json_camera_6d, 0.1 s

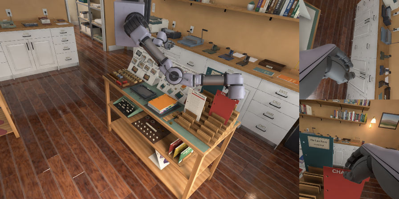R 498 -34 1092, -10 32 94, 84 -48 25, 13, tips 15 33 124, 22 61 125, 5 61 125, -11 40 66, -27 38 59. L 239 -555 1751, 91 4 41, 40 -27 -88, 13, tips 15 -33 125, 22 -61 125, 5 -61 125, -11 -40 66, -27 -38 60. Base. Camera 867, 8 -82 -56
{"right": {"position": [0.498, -0.034, 1.092], "rotation": [-0.533, -0.816, 0.223, 0.840, -0.480, 0.251], "gripper": 0.013, "thumb": [0.015, 0.033, 0.124], "index": [0.022, 0.061, 0.125], "middle": [0.005, 0.061, 0.125], "ring": [-0.011, 0.040, 0.066], "little": [-0.027, 0.038, 0.059]}, "left": {"position": [0.239, -0.555, 1.751], "rotation": [-0.078, -0.963, 0.258, 0.403, -0.267, -0.875], "gripper": 0.013, "thumb": [0.015, -0.033, 0.125], "index": [0.022, -0.061, 0.125], "middle": [0.005, -0.061, 0.125], "ring": [-0.011, -0.040, 0.066], "little": [-0.027, -0.038, 0.060]}, "base": [0.000, 0.000, 0.000]}

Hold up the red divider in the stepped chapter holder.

{"right": {"position": [0.491, -0.025, 1.110], "rotation": [-0.533, -0.816, 0.222, 0.840, -0.480, 0.250], "gripper": 0.013, "thumb": [0.015, 0.033, 0.124], "index": [0.022, 0.060, 0.125], "middle": [0.005, 0.060, 0.125], "ring": [-0.011, 0.040, 0.066], "little": [-0.027, 0.038, 0.059]}, "left": {"position": [0.239, -0.555, 1.751], "rotation": [-0.078, -0.963, 0.257, 0.403, -0.267, -0.875], "gripper": 0.013, "thumb": [0.015, -0.033, 0.125], "index": [0.022, -0.061, 0.125], "middle": [0.005, -0.060, 0.125], "ring": [-0.011, -0.041, 0.066], "little": [-0.027, -0.037, 0.059]}, "base": [0.000, 0.000, 0.000]}
